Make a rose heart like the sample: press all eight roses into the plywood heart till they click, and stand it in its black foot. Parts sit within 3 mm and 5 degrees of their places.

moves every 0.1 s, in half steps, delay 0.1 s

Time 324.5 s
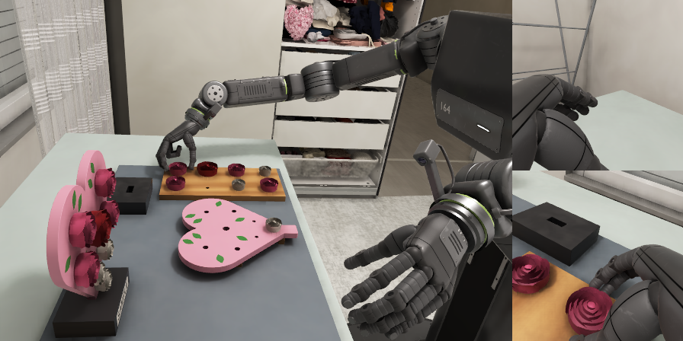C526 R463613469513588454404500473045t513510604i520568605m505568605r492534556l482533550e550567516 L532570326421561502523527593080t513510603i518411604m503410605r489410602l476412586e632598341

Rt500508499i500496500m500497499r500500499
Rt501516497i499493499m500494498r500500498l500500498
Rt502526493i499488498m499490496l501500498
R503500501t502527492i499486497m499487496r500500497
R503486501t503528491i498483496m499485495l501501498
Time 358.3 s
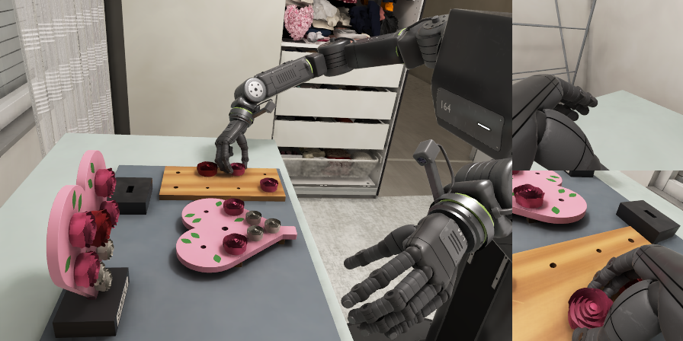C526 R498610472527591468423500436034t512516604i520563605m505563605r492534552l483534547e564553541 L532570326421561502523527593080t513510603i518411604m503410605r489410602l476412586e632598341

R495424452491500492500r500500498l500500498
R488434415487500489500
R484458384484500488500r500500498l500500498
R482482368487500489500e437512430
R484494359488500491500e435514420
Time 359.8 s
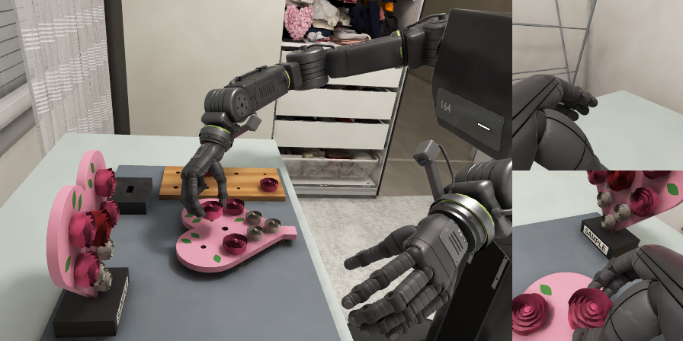C526 R488600397529590467423501436034t512516604i520563605m505563605r491535547l482535543e536553488 L532571326421561502523527593080t513510603i518411604m503410605r489410602l476412586e633598341

R496542454
R499532482
R500516496502502503500
hold
hold
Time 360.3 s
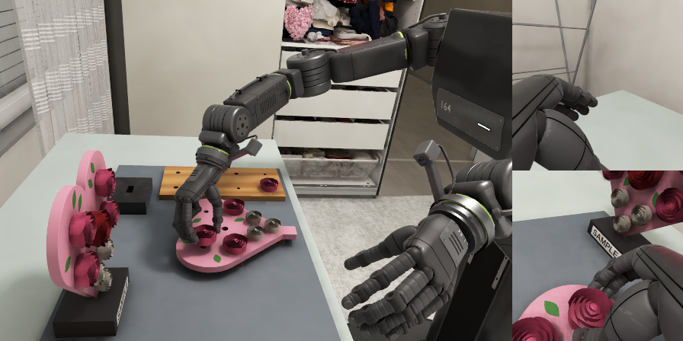C526 R488606391525592470423500436034t512516604i520563605m505563605r491535547l482535543e537554480 L532570326421561502523527593080t513510603i518411604m503410605r489410602l476412586e633598341

hold
R502502503
R500504504
R499506505
R498508504
R499510503
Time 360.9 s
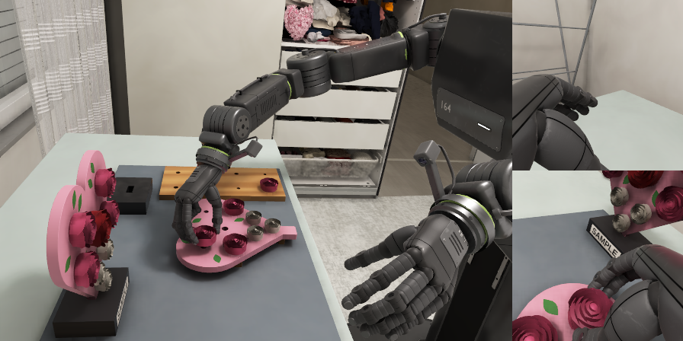C526 R487606392525592471423500436034t512516604i520563605m505563605r491535547l482535543e537554480 L532570326421561502523527593080t513510603i518411604m503410605r489410602l476412586e633598341

R501514502
R501516502
R501516502
R501516502
R501516502
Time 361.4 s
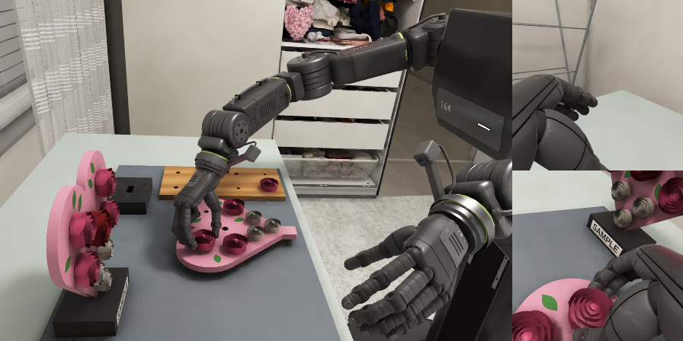C526 R487609392525592471423500436034t512516604i520563605m505563605r491535547l482535543e537556479 L532571326421561502523527593080t513510603i518411604m503410605r489410602l476412586e633598341

R501516502
R501518502
R501522502
R503526501
R504530502
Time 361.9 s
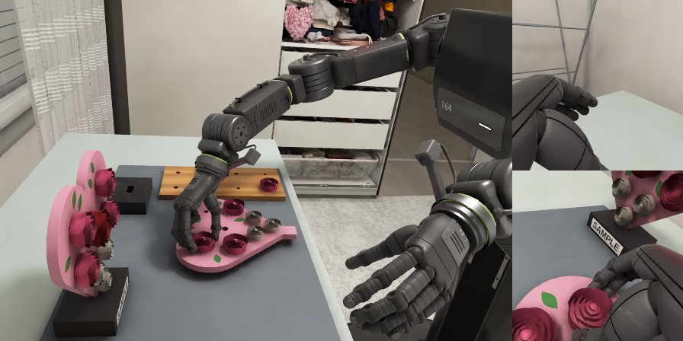C526 R487610392524592470423499436034t513516604i520562605m505562604r491535547l482535543e538557479 L532570326421561502523527593080t513510603i518411604m503410605r489410602l476412586e633598341

R501502502
hold
hold
R501504502500500500500
hold
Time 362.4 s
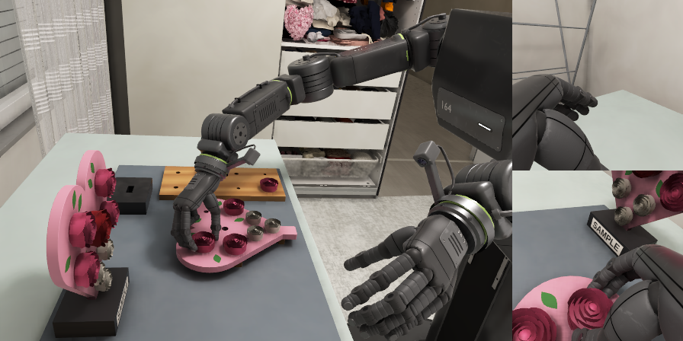C526 R487610392524592470423500436034t513516604i520562605m505562605r491535547l482535543e538557479 L532571326421561502523527593080t513510603i518411604m503410605r489410602l476412586e632598341

hold
R504502502t501516497i499492499m500493498
Rt501500500i500499500m500499500
Rt500499500i500501500m500501500
R504496502t500498500i500501500m500501500
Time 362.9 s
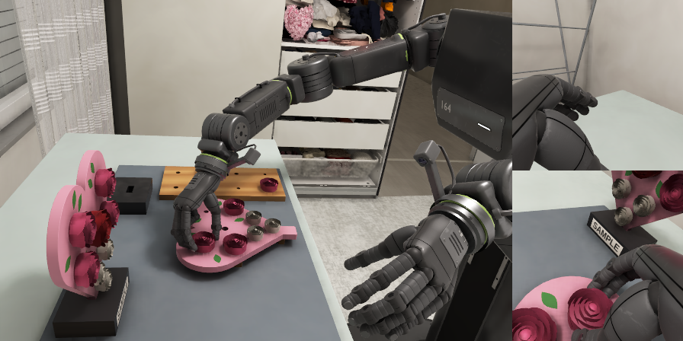C526 R487610392524592470423500436037t513514604i520564605m505563605r491535547l482535543e538557479 L532571326421561502523527593080t513510603i518411604m503410605r489410602l476412586e632598341

R504478502t500498500i500502500m500502500
R505458509499500498500t500498500i500502500m500502500
R517454538493500492500t500495500i500506500m500506500r500499503l500500501
R533464573486498487500t500497500i500504500l501498503
R548480604482498485500i500502500m500502500r501498504l500498505e515504630
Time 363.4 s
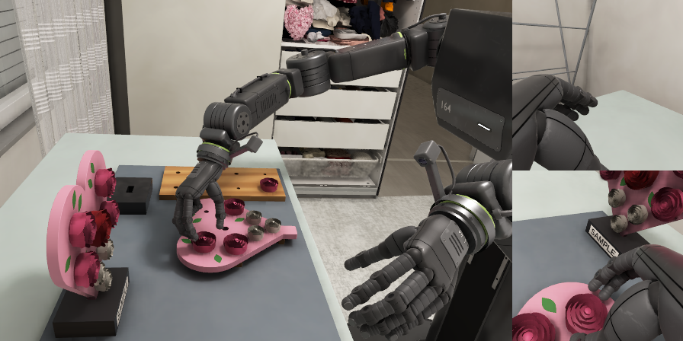C526 R489603396527591468423500436047t513510604i520569606m505569605r491534549l482534544e537555487 L532571325421561502523527593080t513510603i518411604m503410605r489410602l476412586e633598341

R555494620481496483500r500500505l500499502e527508639
R560502625482496485500r500500504l500500501
R561506626486496487500l500500501
R563508625t500501500r500500502
R563506625494498494500
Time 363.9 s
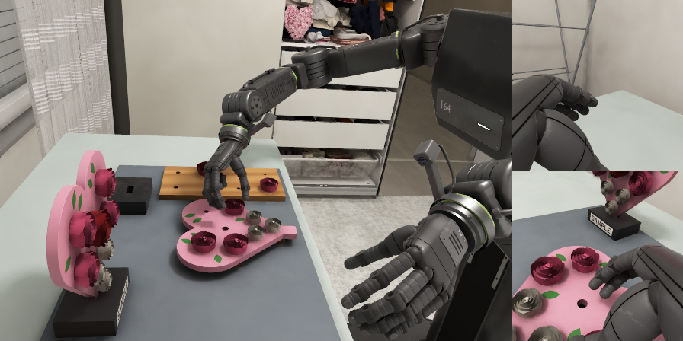C526 R501602420535584459424500435047t513509604i520569606m505569605r492534554l482533548e545557515 L532570326421561502523527593080t513510603i518411604m503410605r489410602l476412586e633598341

R566506626498496497500l501500501
R565506624503496501500l501500501
R564508623506496503500l500500501e571466600
R561512617510496506500l500500502
R554518603510496506500
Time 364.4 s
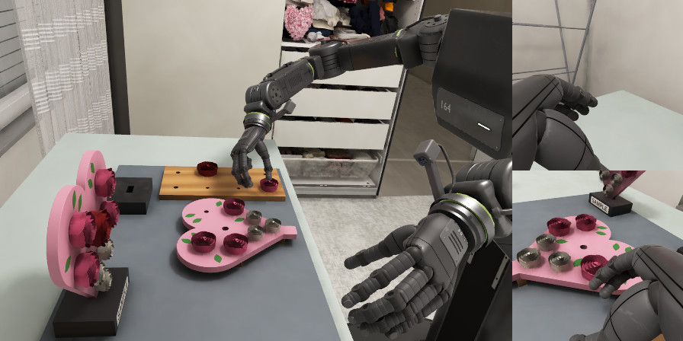C526 R513603445535585461425500434046t513510604i520569606m505569605r492534555l482533549e559553537 L532570326421561502523527593080t513510603i518411604m503410605r489410602l476412586e633598341

R546522584508498507500
R529520555
R516512528
hold
hold
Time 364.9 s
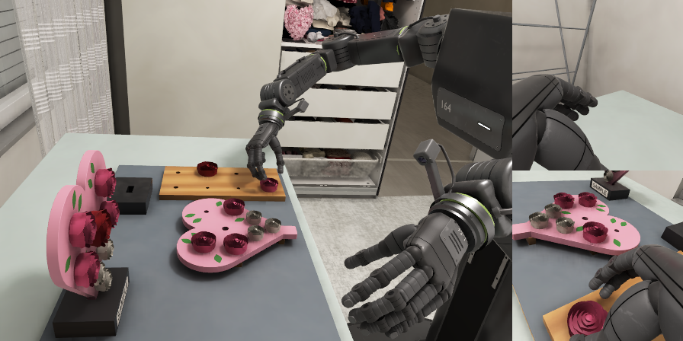C526 R519606456532587464426500433046t513510604i520569606m505569605r492534555l482533550e567550544 L532570326421561502523527593080t513510603i518411604m503410605r489410602l476412586e632598341

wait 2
R499512498
R497524495500498500500
R497534495
R498538497
hold
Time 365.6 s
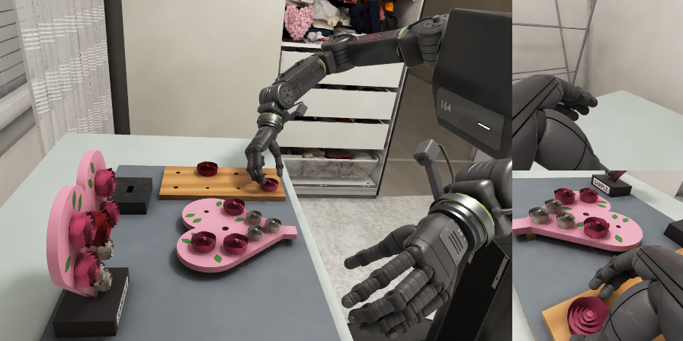C526 R518610456533587464426500432046t513510604i520569606m505569605r492534555l482533550e566553542 L532570326421561502523527593080t513510603i518411604m503410605r489410602l476412586e632598341

R501518502
hold
R502504499
hold
R502500499
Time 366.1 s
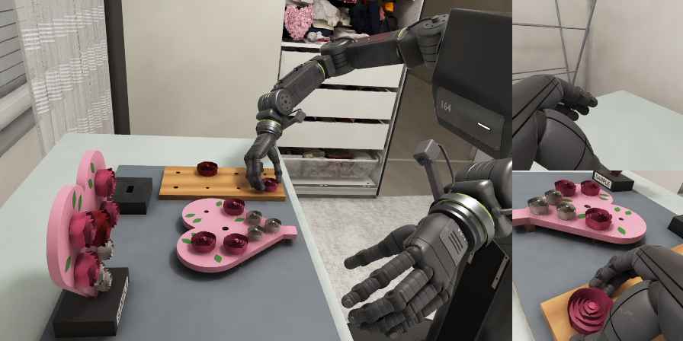C526 R518613456533587464426500432046t513510604i520569606m505569605r492534555l482533550e566554542 L532570326421561502523527593080t513510603i518411604m503410605r489410602l476412586e633598341

Rt500506500i500494500m500495500
Rt500510500i500489500m500490500
Rt500508500i499497500m500497500l500500499
Rt501517497i499493498m500494498r500500498l500500498
Rt502527492i498489497m500489496l501500498
Rt503528491i499486497m500486496r500500497l501500498
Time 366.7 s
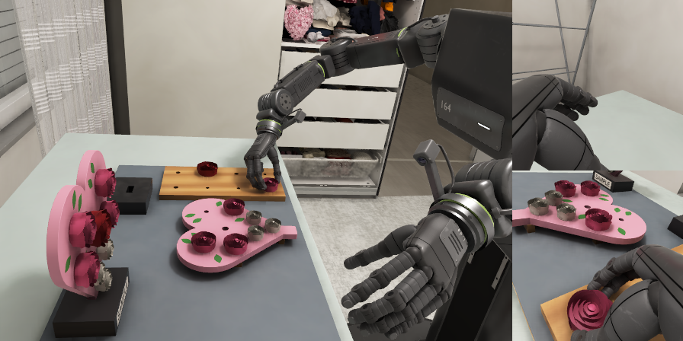C526 R518613456533587464426500432036t513516604i520564605m505565605r492534554l482533549e566554542 L532570326421561502523527593080t513510603i518411604m503410605r489410602l476412586e633598341

R500488500t503529491i498484497m500485496l501501498
R500466500499500498500r500500498
R492442491496500498500m500484495r500500498l500500498
R477426476494500494500r500500498l500500498
R457432453492500493500
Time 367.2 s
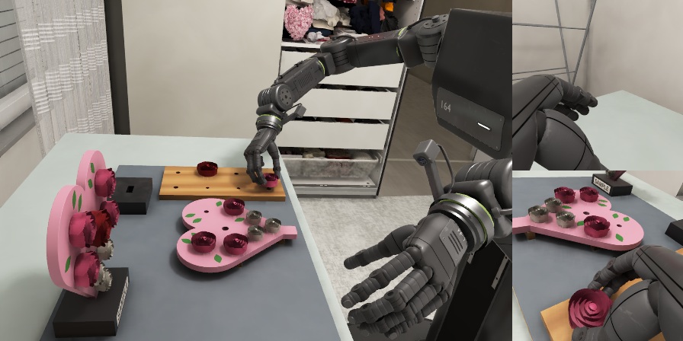C526 R517607455534587463426500433034t513517604i520563605m505564605r492534551l482533546e565551542 L532570326421561502523527593080t513510603i518411604m503410605r489410602l476412586e633598341

R435454431491500492500r500500498l500500498
R422476416e426512423
R415492408e422512409
R414496406501502502500t502529490r500501498l500501499
R415498404504502507500
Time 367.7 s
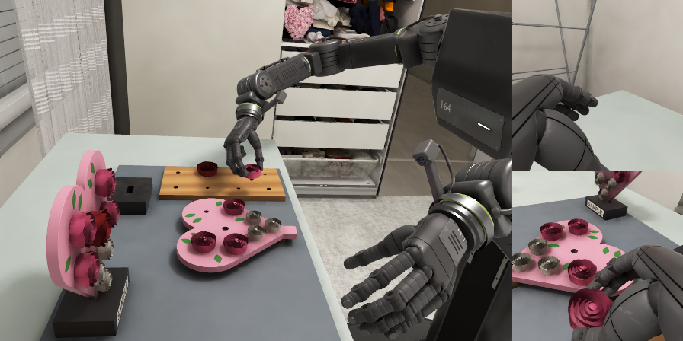C526 R503599440538583460426501432034t513517604i520563605m505564605r492534549l482533544e551554527 L532570326421562502523527593080t513510603i518411604m503410605r489410602l476412586e632598341

R416504405508502509500
R420512410511502512500
R434524425511502512500
R458540450510502510500
R478542474507502508500i499485496r500501499l500501499
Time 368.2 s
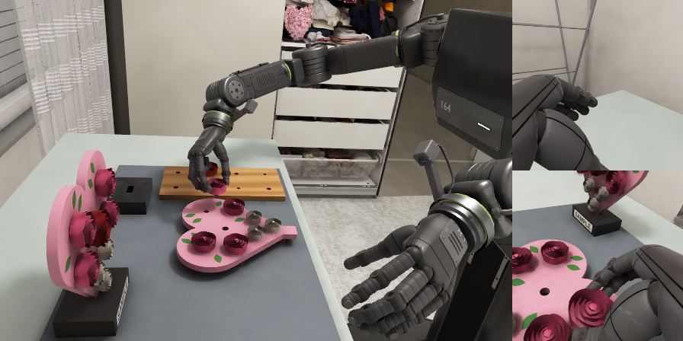C526 R487601423533587464426501433034t513517604i520564605m505564605r492535548l482534543e541556506 L532571326421562502523527593080t513510603i518411604m503410605r489410602l476412586e633598341

hold
R499516498
hold
R501504502501500502500
hold
